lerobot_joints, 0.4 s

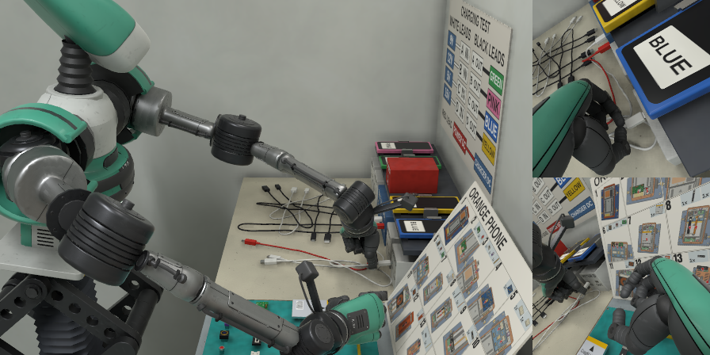R joints 102 55 -133 81 -143 -42 -63, 567 -175 93, -11 92 -36, 98 16 11, 6, tips 17 31 106, 18 62 108, 6 43 74, -10 40 66, -21 39 60. L joints 82 -5 -84 42 42 -103 139, 623 53 32, 19 -2 -98, 0 -100 2, 0, tips 16 -39 107, 19 -52 109, 7 -46 62, -10 -44 55, -22 -42 50. Torso joints 230. Base. Camera 503 -1185 714, -8 93 -36, 100 8 -2
{"right_j1.pos": 101.6, "right_j2.pos": 54.6, "right_j3.pos": -132.5, "right_j4.pos": 80.6, "right_j5.pos": -142.5, "right_j6.pos": -41.8, "right_j7.pos": -62.6, "right_grip.pos": 7, "right_thumb_x.pos": 17.5, "right_thumb_y.pos": 31.4, "right_thumb_z.pos": 106.4, "right_index_x.pos": 18.4, "right_index_y.pos": 62.3, "right_index_z.pos": 107.6, "right_middle_x.pos": 6.3, "right_middle_y.pos": 43.3, "right_middle_z.pos": 74.3, "right_ring_x.pos": -9.6, "right_ring_y.pos": 40.1, "right_ring_z.pos": 66.4, "right_little_x.pos": -20.8, "right_little_y.pos": 39.1, "right_little_z.pos": 59.7, "left_j1.pos": 81.9, "left_j2.pos": -4.6, "left_j3.pos": -83.9, "left_j4.pos": 41.9, "left_j5.pos": 42.0, "left_j6.pos": -102.8, "left_j7.pos": 139.0, "left_grip.pos": 0, "left_thumb_x.pos": 15.9, "left_thumb_y.pos": -38.7, "left_thumb_z.pos": 106.6, "left_index_x.pos": 18.8, "left_index_y.pos": -52.3, "left_index_z.pos": 109.1, "left_middle_x.pos": 6.7, "left_middle_y.pos": -45.5, "left_middle_z.pos": 62.1, "left_ring_x.pos": -10.4, "left_ring_y.pos": -43.5, "left_ring_z.pos": 55.3, "left_little_x.pos": -22.4, "left_little_y.pos": -42.5, "left_little_z.pos": 50.3, "t1.pos": 230.2, "forward.pos": 0.0, "left.pos": 0.0, "turn_left.pos": 0.0}

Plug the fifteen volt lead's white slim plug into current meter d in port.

{"right_j1.pos": 101.4, "right_j2.pos": 54.2, "right_j3.pos": -132.5, "right_j4.pos": 80.1, "right_j5.pos": -142.4, "right_j6.pos": -42.0, "right_j7.pos": -62.4, "right_grip.pos": 7, "right_thumb_x.pos": 17.5, "right_thumb_y.pos": 31.4, "right_thumb_z.pos": 106.4, "right_index_x.pos": 18.3, "right_index_y.pos": 62.4, "right_index_z.pos": 107.7, "right_middle_x.pos": 6.2, "right_middle_y.pos": 43.4, "right_middle_z.pos": 74.9, "right_ring_x.pos": -9.7, "right_ring_y.pos": 39.5, "right_ring_z.pos": 66.0, "right_little_x.pos": -20.6, "right_little_y.pos": 39.1, "right_little_z.pos": 59.7, "left_j1.pos": 82.5, "left_j2.pos": -6.2, "left_j3.pos": -84.0, "left_j4.pos": 37.7, "left_j5.pos": 41.6, "left_j6.pos": -100.6, "left_j7.pos": 136.2, "left_grip.pos": 0, "left_thumb_x.pos": 21.0, "left_thumb_y.pos": -59.5, "left_thumb_z.pos": 92.6, "left_index_x.pos": 23.9, "left_index_y.pos": -32.2, "left_index_z.pos": 92.9, "left_middle_x.pos": 6.7, "left_middle_y.pos": -45.6, "left_middle_z.pos": 62.0, "left_ring_x.pos": -10.7, "left_ring_y.pos": -43.0, "left_ring_z.pos": 56.0, "left_little_x.pos": -22.0, "left_little_y.pos": -42.5, "left_little_z.pos": 50.2, "t1.pos": 230.2, "forward.pos": 0.1, "left.pos": 0.0, "turn_left.pos": 0.0}
